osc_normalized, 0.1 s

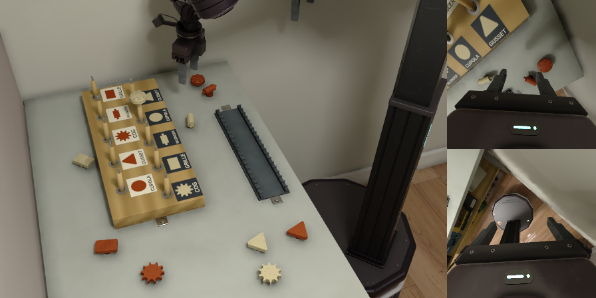R 278 -131 989, 0 0 -100, 0 -100 0, 110. L 478 194 891, 5 1 -100, 10 -100 0, 63. Base. Camera -206 1250 1788, 34 -64 -69, -88 -48 0

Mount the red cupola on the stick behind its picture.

[-0.001, -0.002, 0.000, 0.000, 0.000, 0.000, -1.00, 0.015, -0.111, -0.040, 0.000, 0.028, -0.046, -0.15, 0.000, 0.000, 0.000]
